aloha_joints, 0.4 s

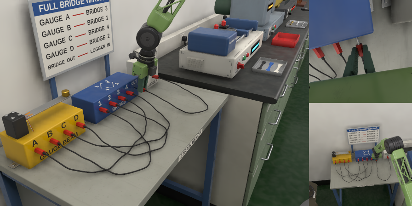R joints 12 53 95 -8 23 22, 943 -203 42, 16 -9 -98, -47 -88 0, 15. Torso joints 685. Base. Camera 831 842 542, 5 -88 -47, -100 -5 0
[0.213, 0.926, 1.650, -0.132, 0.397, 0.391, 0.14, 0.685, 0.000, 0.000, 0.000]

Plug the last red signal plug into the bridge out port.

[0.220, 0.949, 1.585, -0.115, 0.439, 0.366, 0.07, 0.685, 0.000, 0.000, 0.000]
